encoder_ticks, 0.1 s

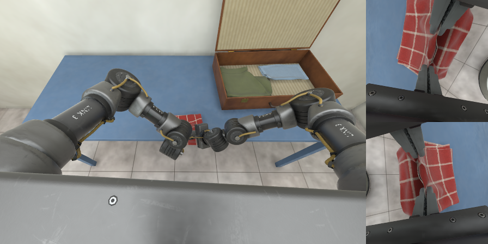R joints 65 21 -123 106 -6 -51 28, 454 -34 53, 49 40 -78, 79 19 59, 3. L joints 69 -4 -127 102 -75 -63 127, 434 49 54, 60 -3 -80, -79 -18 -59, 2. Torso joints 832. Base. Head 3 60. Camera 117 3 751, 50 3 -87, 5 -100 0
2784,2289,652,3256,1979,1464,2370,3,2837,2004,599,3212,1197,1331,3495,2,832,0,0,2048,2081,2731

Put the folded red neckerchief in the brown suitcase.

2783,2290,651,3257,1983,1462,2366,0,2837,2004,600,3211,1193,1331,3499,0,832,0,0,2048,2081,2731
